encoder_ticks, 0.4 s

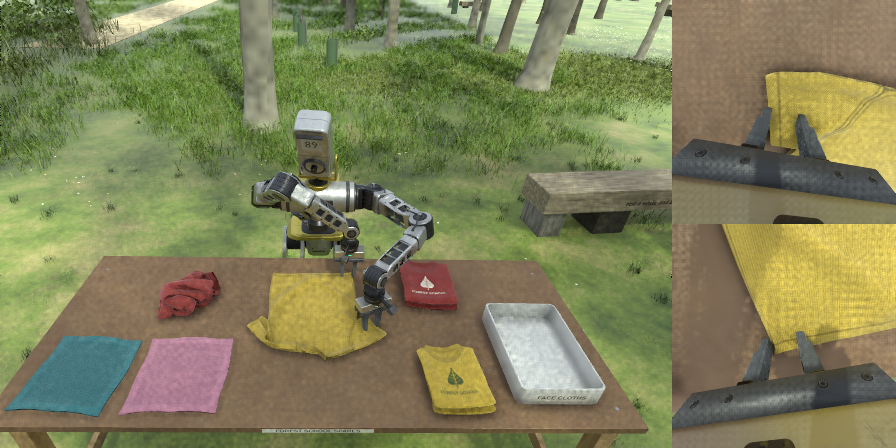R joints 128 -19 -117 100 -52 51 96, 266 121 757, 0 0 -100, 0 -100 0, 34. L joints 98 33 -106 77 -81 81 67, 532 189 756, 0 0 -100, 42 -91 0, 34. Torso joints 224. Base. Camera 1523 35 1803, -84 2 -54, 1 100 2
3499,1833,713,3187,1452,2628,3143,34,3163,2419,845,2922,1129,2966,2811,34,224,0,0,2048

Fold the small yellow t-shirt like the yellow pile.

3492,1828,702,3187,1446,2618,3145,24,3155,2417,843,2919,1125,2958,2816,24,224,0,0,2048
